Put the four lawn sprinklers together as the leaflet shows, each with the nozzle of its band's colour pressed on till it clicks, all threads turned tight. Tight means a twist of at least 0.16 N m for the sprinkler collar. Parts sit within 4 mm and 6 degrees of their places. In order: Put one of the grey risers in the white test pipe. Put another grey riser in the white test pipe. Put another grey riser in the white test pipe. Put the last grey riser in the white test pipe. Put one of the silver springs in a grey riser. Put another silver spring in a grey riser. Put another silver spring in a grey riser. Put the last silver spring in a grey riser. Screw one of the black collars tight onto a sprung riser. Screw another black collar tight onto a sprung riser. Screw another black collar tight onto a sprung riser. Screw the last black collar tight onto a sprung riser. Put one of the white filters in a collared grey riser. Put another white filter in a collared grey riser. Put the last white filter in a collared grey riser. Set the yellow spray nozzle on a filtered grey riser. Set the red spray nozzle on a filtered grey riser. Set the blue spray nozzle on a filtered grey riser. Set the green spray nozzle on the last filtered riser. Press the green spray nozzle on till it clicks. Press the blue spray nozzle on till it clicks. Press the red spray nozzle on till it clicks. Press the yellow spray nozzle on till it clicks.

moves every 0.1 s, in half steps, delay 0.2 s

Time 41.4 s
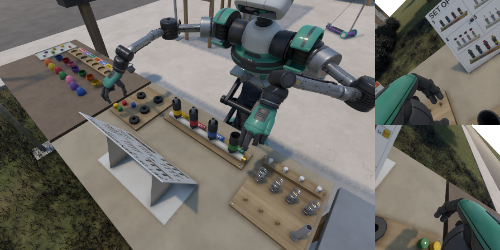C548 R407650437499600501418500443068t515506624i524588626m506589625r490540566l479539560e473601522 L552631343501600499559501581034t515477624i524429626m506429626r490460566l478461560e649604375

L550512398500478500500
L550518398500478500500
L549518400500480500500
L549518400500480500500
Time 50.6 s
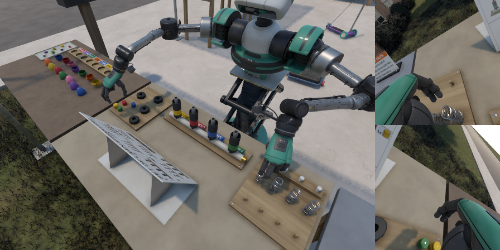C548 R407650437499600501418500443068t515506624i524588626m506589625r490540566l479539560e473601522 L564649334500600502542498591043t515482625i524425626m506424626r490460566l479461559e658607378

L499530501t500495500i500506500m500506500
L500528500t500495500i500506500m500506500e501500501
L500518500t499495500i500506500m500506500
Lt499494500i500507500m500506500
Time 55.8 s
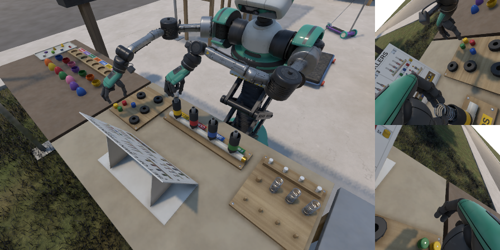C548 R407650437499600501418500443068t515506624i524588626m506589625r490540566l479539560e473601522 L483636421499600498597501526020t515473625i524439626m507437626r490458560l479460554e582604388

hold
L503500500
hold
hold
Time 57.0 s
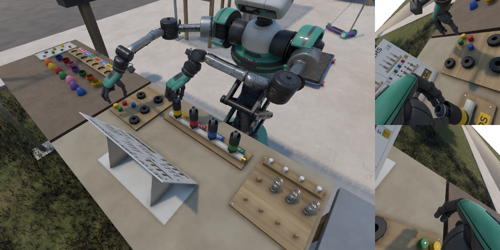C548 R407650437499600501418500443068t515506624i524588626m506589625r490540566l479539560e473600522 L483638421499600498597501526024t515475625i524437626m507435626r490458560l479460554e583604388

L524454475500492500500i500490499m500491499
L547468451500486500500t500504499r500500502l500500502
L566484430500480500500r500500502
L575494419500478500500r500500502l500500502
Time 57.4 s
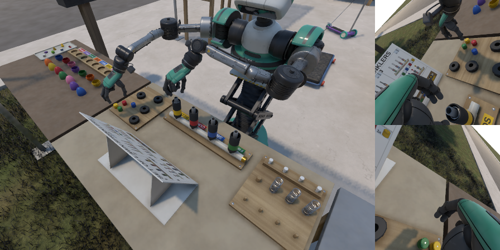C548 R406650437499600501418500443068t515506624i524588626m506589625r490540566l479539560e473601522 L486629418499600498596501529042t515482625i524426625m507425625r490459562l478460556e586600385

L578500416501478499500r500500502e576502459
L576500418501476499500e581500463
L578500419501476499500r500501501e580502469
L578502419501478499500r500501501l501501501e580506475
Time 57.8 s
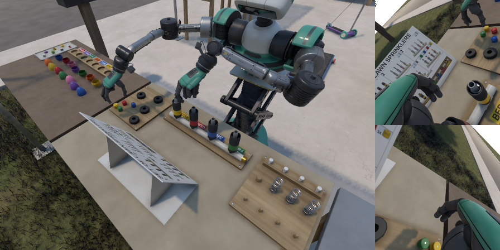C548 R407650437499600501418500443068t515506624i524588626m506589625r490540566l479539560e473601522 L502627401499600499590501543043t515483624i524424625m507424625r490459564l478460558e602600377

L576502418501478499500e580506480
L576502418500476500500r500500501e580504486
L576502418500476500500r500500501e581502490
L576504418501478499500
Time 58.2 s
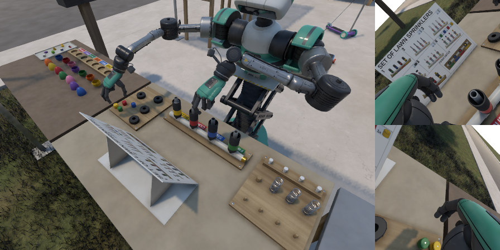C548 R407649437499600501418500443068t515506624i524588626m506589625r490540566l479539560e473601522 L518628385499600499582501558044t515483624i524424625m507424625r490460565l479461559e620602372

L576504418501478499500
L578504419500476497500
L576502418499476499500
L575506419500476500500
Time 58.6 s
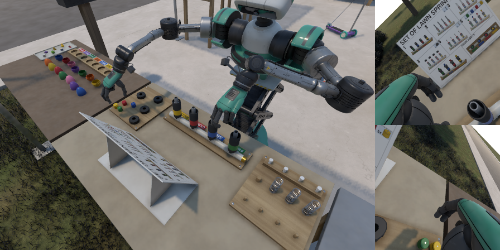C548 R407650437499600501418500443068t515506624i524588626m506589625r490540566l479539560e473601522 L534629368499600500571500571044t515483624i524424625m507424625r490460566l479461559e636603372

L574516421500478500500e567498514
L575526422500478500500
L572536425501476499500
L571546426501476499500
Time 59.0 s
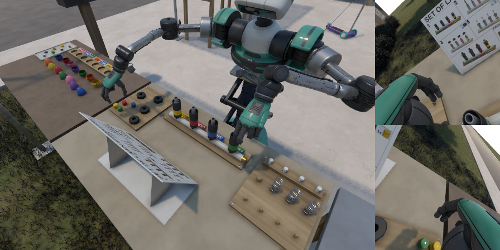C548 R407649437499600501418500443068t515506624i524588626m506589625r490540566l479539560e473600522 L550631351500600500558500581044t515483624i524424625m507424625r490460566l479461559e650603375

L568548426500476500500
L569548427500478500500
L563544433500478500500
L554540441500480500500
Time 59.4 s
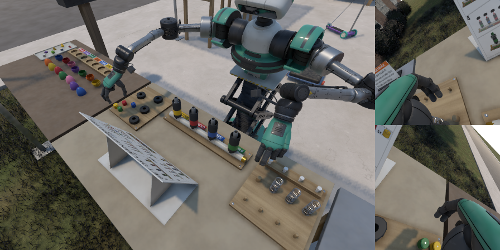C548 R407650437499600501418500443068t515506624i524588626m506589625r490540566l479539560e473601522 L564640336500600501544499590044t515483624i524424625m507424625r490460566l479461559e659605379

L540530458500486500500
L526518473499492499500
L513508488
hold
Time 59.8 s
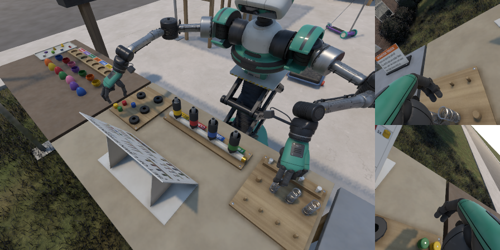C548 R407650437499600501418500443068t515506624i524588626m506589625r490540566l479539560e473601522 L575648325499600501533499595044t515483624i524424625m507424625r490460566l479461559e663605381

hold
hold
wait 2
L499498501
hold
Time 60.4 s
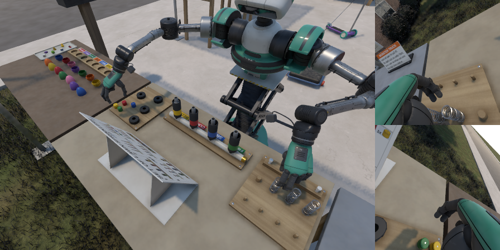C548 R407650437499600501418500443068t515506624i524588626m506589625r490540566l479539560e473601522 L576649324500600501532499595044t515483624i524424625m507424625r490460566l479461559e663605381

hold
hold
L500514500500498500500t500495500i500504500m500505500
L501528499
L501536499t500495500i500504500m500505500
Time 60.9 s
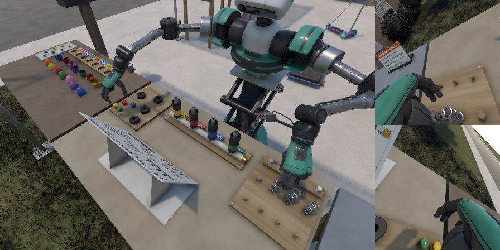C548 R407650437499600501418500443068t515506624i524588626m506589625r490540566l479539560e473600522 L575649324500600501531499595042t515482624i524425625m507425625r490460566l479461559e663606381

L501534499t500496500i500504500m500505500
L500522500t500496500i500504500m500505500
Lt500496500i500504500m500505500
Lt500496500i500504500m500505500
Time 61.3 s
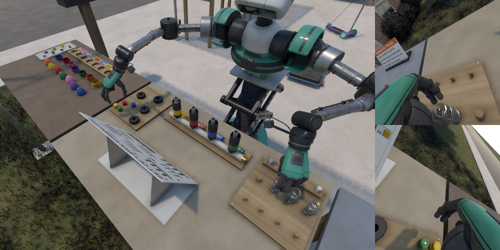C548 R407650437499600501418500443068t515506624i524588626m506589625r490540566l479539560e473601522 L576656324500600501531499595030t515476624i524431625m507432625r490460566l479461559e663607381

Lt500496500i500504500m500505500
Lt500496500i500504500m500505500
Lt500501500i500504500m499500500
Lt500501500i500504501
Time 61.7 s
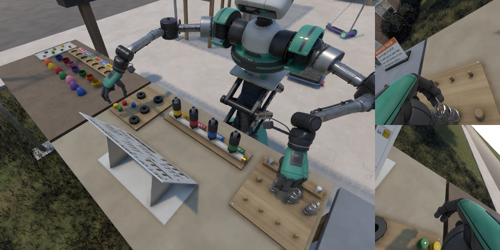C548 R407650437499600501418500443068t515506624i524588626m506589625r490540566l479539560e473601522 L575656324500600501531499595022t515473625i524435625m507436626r490460566l479461559e663607381

Li500504500m500499499
L503500500i499505500
Lt500495499i499502499m500502499
Lt500492498i499502499m500503499r500500498l500500499
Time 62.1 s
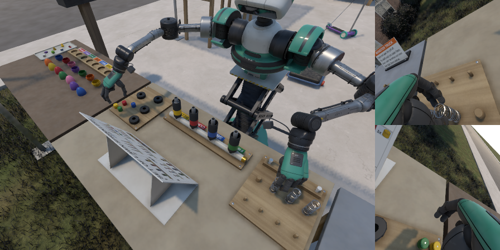C548 R407650437499600501418500443068t515506624i524588626m506589625r490540566l479539560e473601522 L576656324500600501531499595022t515475625i524439626m506436625r490460566l479461559e663607381

Lr500500497l500500497
L500500500t501494499m500502500
Li500503499r500500497
L500488500l500499498
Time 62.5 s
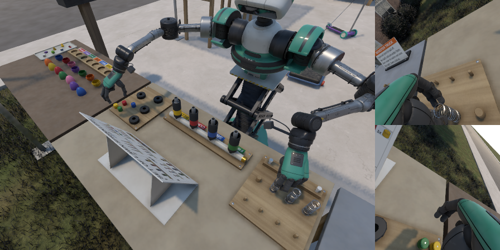C548 R407650437499600501418500443068t515506624i524588626m506589625r490540566l479539560e473601522 L576656324500600501531499595020t515473624i524438626m506436625r490460564l479461557e663607381

L500470500
L500448500
L500434500r500499499e497482497
L490428512500504500500
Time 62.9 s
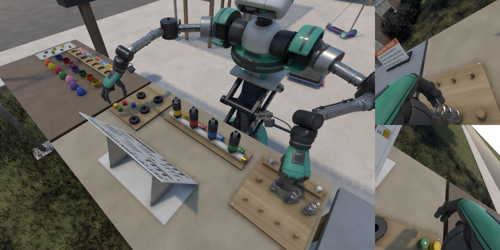C548 R407650437499600501418500443068t515506624i524588626m506589625r490540566l479539560e473601522 L576651324500600501531499595020t515473624i524439625m506437625r490460562l478460555e663606381

L472430532500510500500
L454434551500516500500
L444438563500520500500
L437440570500522500500
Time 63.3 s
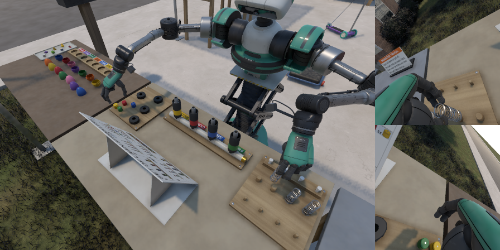C548 R407650437499600501418500443068t515506624i524588626m506589625r490540566l479539560e473601522 L571636329500600500537500593020t515473624i524439625m506436625r490459561l478460555e660603379

L437440570501524501500
L437442570503524500500e455480484
L437440570501524499500e450478484
L437442573500524500500
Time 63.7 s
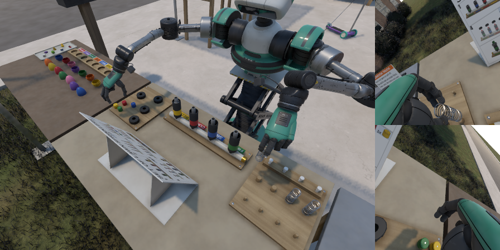C548 R407650437499600501418500443068t515506624i524588626m506589625r490540566l479539560e473601522 L557624344500600501552499586020t515473624i524439625m506436625r490459561l478460555e652601376

L435450574500524500500
L431460575500522500500t500495499m500503498
L428478578501522501500
L426490582501524501500
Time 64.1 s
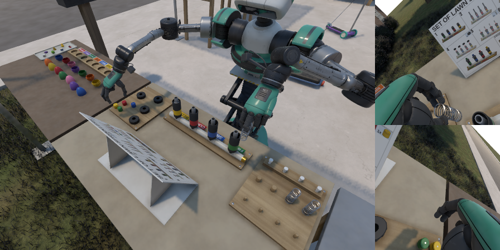C548 R407650437499600501418500443068t515506624i524588626m506589625r490540566l479539560e473601522 L544614359500600501565499576020t515473624i524439625m506437625r490459561l478460555e639598373

L426498582500524500500e431490499
L426500582500524500500e431488502
L426502582501522501500e429492506
L426504582501522501500e429498509
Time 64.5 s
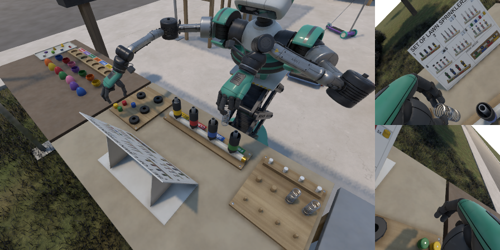C548 R407650437499600501418500443068t515506624i524588626m506589625r490540566l479539560e473601522 L528613375501600501577499564020t515473624i524439625m506437624r490459561l478460555e625596372

L426506582501524501500e426496514
L429510580500524500500
L432510574499520501500
L444510563500516503500
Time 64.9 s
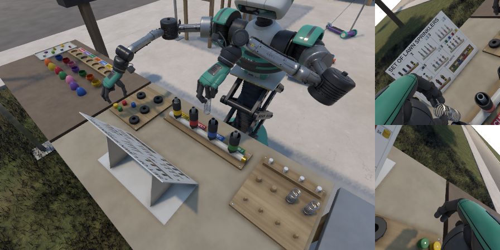C548 R407650437499600501418500443068t515506624i524588626m506589625r490540566l479539560e473601522 L513614392501600502587498550020t515473624i524439625m506437624r490459561l478460555e609595375

L460510545501512501500
L479506525501508501500
L493502510
hold
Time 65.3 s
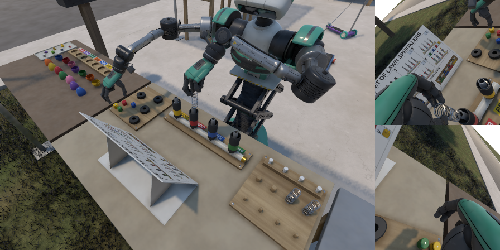C548 R407650437499600501418500443068t515506624i524588626m506589625r490540566l479539560e473601522 L503616402501600502591499542020t515473624i524439625m506437624r490459561l478460555e600596378

hold
hold
L499506501499500499500
L497512503497502497500
L497522503
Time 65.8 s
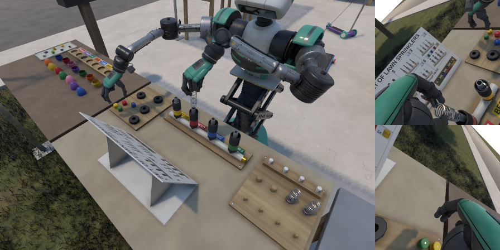C548 R407650437499600501418500443068t515506624i524588626m506589625r490540566l479539560e473601522 L503616402500600502591499541020t515473624i524439625m506437624r490459561l478460555e600596378

L499530501499500499500
L501546501e507516496
L503560500e513522493
L501572499e512530495
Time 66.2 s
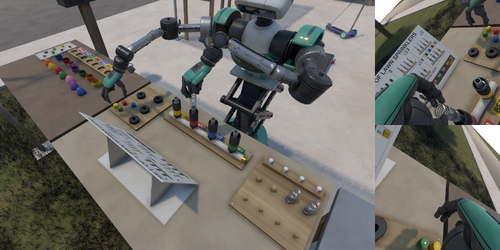C548 R407650437499600501418500443068t515506624i524588626m506589625r490540566l479539560e473601522 L503622403502600500591498541020t515473624i524439625m506437624r490459561l478460555e600598378

L500574500e510534496
L501562501
L501546501
L500522500
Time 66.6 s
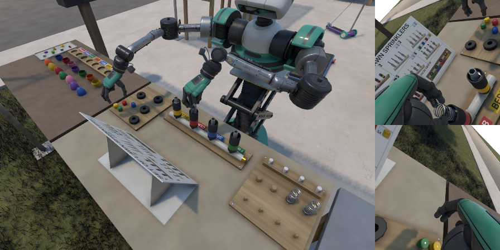C548 R407650437499600501418500443068t515506624i524588626m506589625r490540566l479539560e473600522 L503636402502600500591498541020t515473624i524439625m506437624r490459561l478460555e602604377

L500508500
hold
hold
L501496501t500497500i500501500m500501500
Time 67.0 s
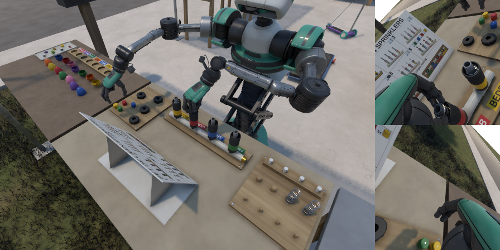C548 R407650437499600501418500443068t515506624i524588626m506589625r490540566l479539560e473600522 L503641403502600500591498541020t515473624i524439625m506437624r490459561l478460555e602606377

Lt500499500i500500501m500501500
L500496500t500501500i500499500m500499500
L500494500t500502500i500498500m500498500
L500482500t500502499i500497499m500497499
L500468500t500503500i500497500m500497500
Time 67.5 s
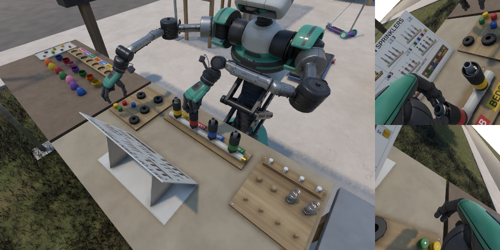C548 R407650437499600501418500443068t515506624i524588626m506589625r490540566l479539560e473600522 L503640403502600500591498541022t515474625i524438626m506436625r490459561l478460555e602606377

L500452500t500507500i500489500m500491501r500500502l500500502
L506446497t500507500i500489500m500491501r500501503
L524454475500492500500
L547470451500484500500t500502500i499496500m500497500r500501503l500500502e549484482
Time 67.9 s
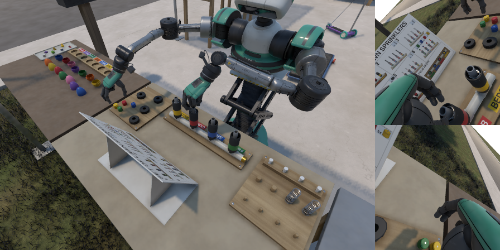C548 R407650437499600501418500443068t515506624i524588626m506589625r490540566l479539560e473600522 L503633402502600500591498541034t515479625i524430626m506429625r490459562l478460556e601602377

L566486430500480500500
L575496422500478500500
L576502418500476500500l501501502
L576502418500476500500r500500501
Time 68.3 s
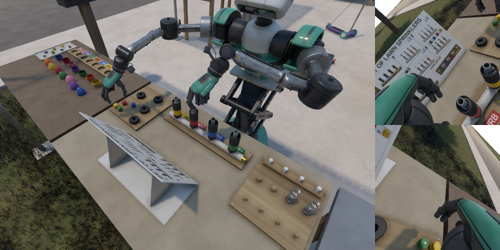C548 R407650437499600501418500443068t515506624i524588626m506589625r490540566l479539560e473601522 L513628392501600500586499551043t515483624i524424626m506425625r490460565l478460558e614601373

L576502418500476500500e581500493
L576502418500476500500e582496497
L575500419500476500500
L575502419500476497500
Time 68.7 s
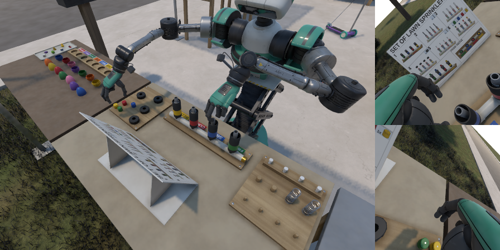C548 R407650437499600501418500443068t515506624i524588626m506589625r490540566l479539560e473601522 L529628375501600500576499565043t515483625i523424626m506425625r490460566l479461560e631601372

L575506419500476497500
L575508419500476500500
L575516419500476500500
L575522419499476499500
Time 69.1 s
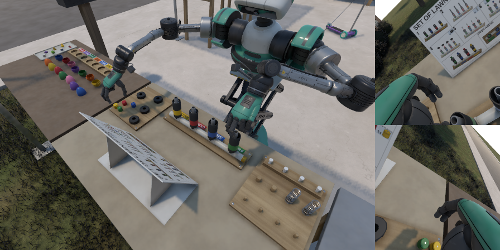C548 R407650437499600501418500443068t515506624i524588626m506589625r490540566l479539560e473601522 L545629358501600501564499577043t515483625i523424626m506425625r490460566l479461560e645602374

L574528421499476499500
L572532422500476500500e550498519
L572536425500476500500
L572536425499476501500
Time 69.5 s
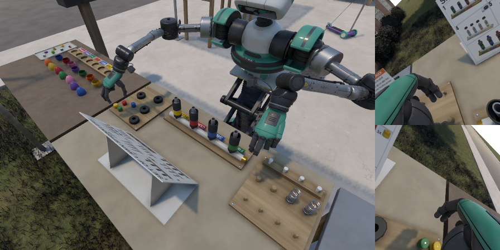C548 R407650437499600501418500443068t515506624i524588626m506589625r490540566l479539560e473601522 L560634342501600501550499587043t515483625i523424626m506425625r490460566l479461560e657603378

L572540425499476501500
L569538425500476500500
L565536429499478499500
L557532438499482499500
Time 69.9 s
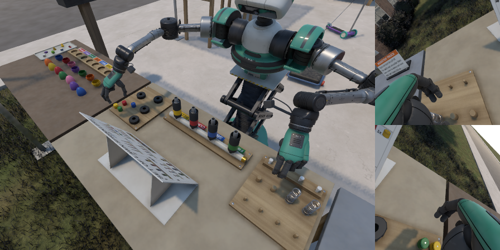C548 R407650437499600501418500443068t515506624i524588626m506589625r490540566l479539560e473600522 L575642326500600501534499594043t515482625i523424626m506425625r490460566l479461560e664604381

L541524456499486501500
L526514473499490501500
L513506488
L504502496
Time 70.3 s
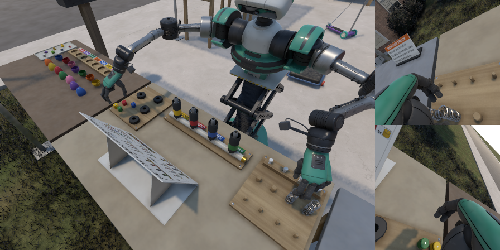C548 R407650437499600501418500443068t515506624i524588626m506589625r490540566l479539560e473600522 L586648315500600501523499597043t515482625i523424626m506425625r490460566l479461560e666604382

hold
hold
L499512501t500497500i500503500m500503500
L499526501t500494500i500506500m500505500
L500534503m500505500
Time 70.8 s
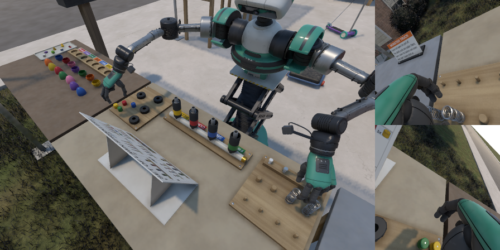C548 R407650437499600501418500443068t515506624i524588626m506589625r490540566l479539560e473600522 L587649314500600501521499598043t515482625i523424626m506425625r490460566l479461560e666605383

L501532501t500495500i500506500m500505500
L501520501t500495500i500506500m500505500
L500506500t500495500i500506500m500505500
Lt500495500i500506500m500505500
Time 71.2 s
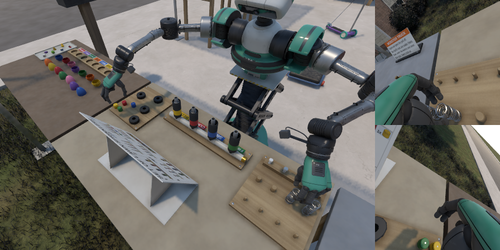C548 R407650437499600501418500443068t515506624i524588626m506589625r490540566l479539560e473600522 L587656314500600501521499598030t515476625i523431626m506431625r490460566l479461560e666606383

Lt500495500i500506500m500505500
Lt500500499i500501500m500505500
Lt501495499i500502499m500501499r500500499l500500499
L500496500t501493498i500503499m500501499r500500497l500500497
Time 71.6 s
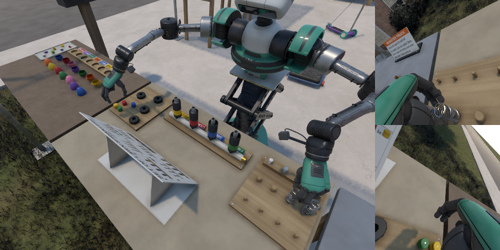C548 R407650437499600501418500443068t515506624i524588626m506589625r490540566l479539560e473600522 L587656314500600501521499598022t515473625i524437626m506436626r490460566l479461560e666606383

L500480500t501491498
L500458500t500493499m500503499r500500497
L501440501i499504499r500500497l500500498
L498432504501502499500
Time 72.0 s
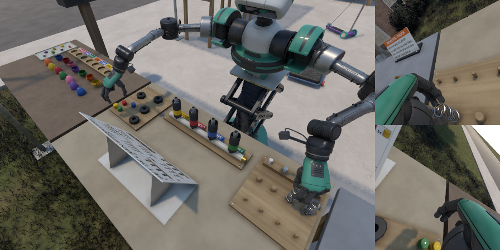C548 R407650437499600501418500443068t515506624i524588626m506589625r490540566l479539560e473600522 L587653314500600501521499598021t515472624i524437626m507435626r490460564l479461557e666605383

L481432523501508499500
L460436542500514500500r499499499l500499498e492486494
L445444562500518500500
L440448570500520500500
